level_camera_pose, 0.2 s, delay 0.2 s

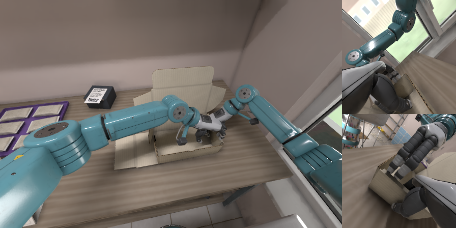R 177 531 367, 0 100 0, -99 0 -16, 7, tips 15 36 124, 21 57 125, 5 58 124. L 149 469 299, 19 98 3, -97 19 -14, 61, tips 15 -9 124, 21 -87 126, 4 -84 125. Base. Head -11 48. Camera 557, 0 74 67, 100 0 0
R544633342500600500401500484007t500500500i500500500m500500500 L537617325519598503403519486061t500500500i500500500m500500500 B500500500 E500500

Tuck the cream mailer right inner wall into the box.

R544633342500600500401500484000t501505499i500499500m500499499 L537620325515599502402515485059i499513499m500492501
